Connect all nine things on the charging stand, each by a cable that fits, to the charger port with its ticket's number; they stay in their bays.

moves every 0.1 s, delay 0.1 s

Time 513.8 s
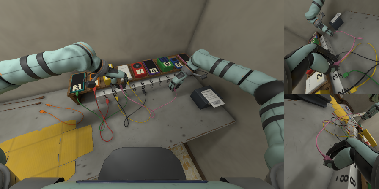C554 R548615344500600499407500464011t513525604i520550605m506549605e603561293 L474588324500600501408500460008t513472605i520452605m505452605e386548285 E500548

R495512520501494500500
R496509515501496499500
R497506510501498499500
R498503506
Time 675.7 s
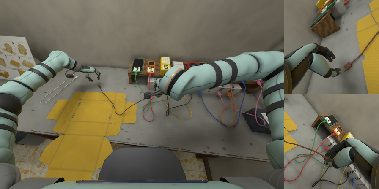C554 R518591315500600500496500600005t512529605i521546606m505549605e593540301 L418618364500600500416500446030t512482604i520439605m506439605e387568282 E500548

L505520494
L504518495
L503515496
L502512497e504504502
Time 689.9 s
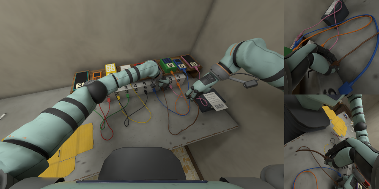C554 R553585306500600500404500471005t512530605i521546606m505549605e626553266 L533624351500600500402500481011t513474604i520450605m507449605e453572303 E500548

L497499504500501500500i498512495
L496500504i498513495m499516492
hold
L495500503
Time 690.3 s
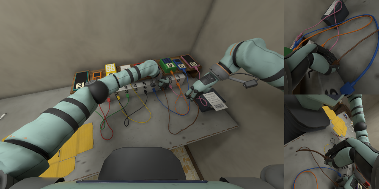C554 R553585306500600500404500471005t512530605i521546606m505549605e626553267 L533624352501600500402501482011t515472604i520448605m502450605e454572303 E500548

hold
Lt500476490i498516494
L494499502t500472487i497518493m504517491
L494499503500496500500t500467482i497521490m504520488
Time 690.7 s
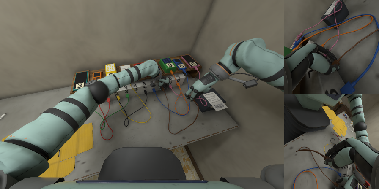C554 R553585306500600500404500471005t512530605i521546606m505549605e625553267 L533624352501600500402501482010t516472604i520447605m500450605e454572303 E500548

L493499503500492500500t500466481i496522490
L493499504501493500500
Rt503519492i497487495m500493497 L493500505501495501500
L493500505500497501500i496519491
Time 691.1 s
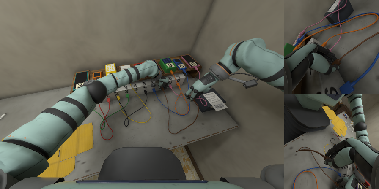C554 R553585306500600500404500471005t512530605i521546606m505549605e625553267 L532624353501600500403501475010t515472604i522449605m505449605e452572304 E500548

L493500505
L492500505
L491500505
L494501505
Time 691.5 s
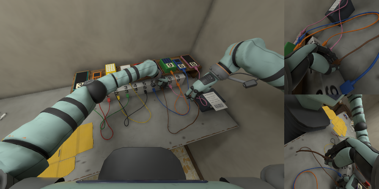C554 R553585306500600500404500471005t512529604i522546606m505549605e625553267 L532623353501600500404501473011t515472604i524450605m506448606e452572304 E500548

L496501505t503464479i493516493m498522488
L496500505
hold
Lt503466479i496519491
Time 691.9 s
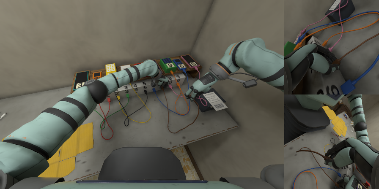C554 R553585306500600500404500471005t512529604i522546606m505549605e626553267 L532624354501600500404501474010t516471604i520448605m506448606e453572304 E500548

hold
Lt501467480i498521490
Lt501468481i501523490
Lt500468481i499522490
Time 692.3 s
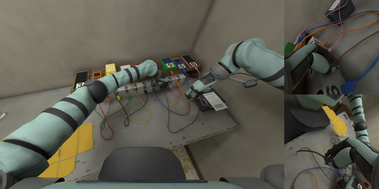C554 R553585306500600500404500471005t512529604i522546606m505549605e626553267 L532624354501600501403501474010t516471603i522448605m506448606e453572304 E500548

L497500501t501466480i493517492
L497500499
L497500498i497520491
L497499498
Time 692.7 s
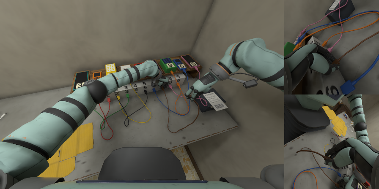C554 R553585306500600500404500471005t512529604i522546606m505549605e626553267 L533624353501600501404501473010t515471603i517448605m505448606e453572303 E500548

L497499498t501467481i500521490
Rt505520493
L497499498500499500500
hold
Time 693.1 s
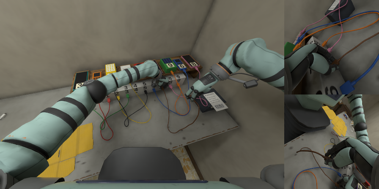C554 R553585306500600500404500471005t512529605i522546606m505549605e626553266 L533624352501600501404501473010t514471603i516448605m505448606e452572303 E500548

hold
Lt501474488i501518493m500517492
Lt500491497i501506498m500506498
Lt500501500i499499500m499500500
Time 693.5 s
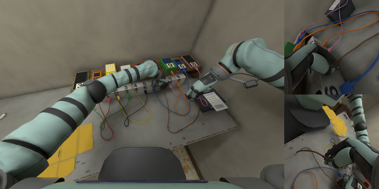C554 R553585306500600500404500471006t512529605i522546606m505549605e626553266 L532624353501600501404501473011t513472604i518448605m507447606e452572303 E500548

Li499498500m498499500
Lt500501500i499498500m499499500
Lt500502500i499498500m500499500
Lt500507500i499495500m500495499
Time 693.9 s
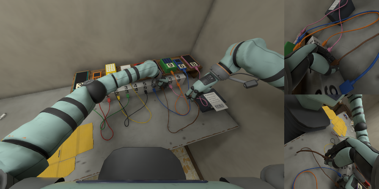C554 R553585306500600500404500471006t512529605i522546606m505549605e626553266 L532624353500600501404501472016t514473604i517445605m505445606e452572303 E500548

Lt499508500i501492500m500494498
Li501494500
Li503498500
Lt500501501i503502500m501498500
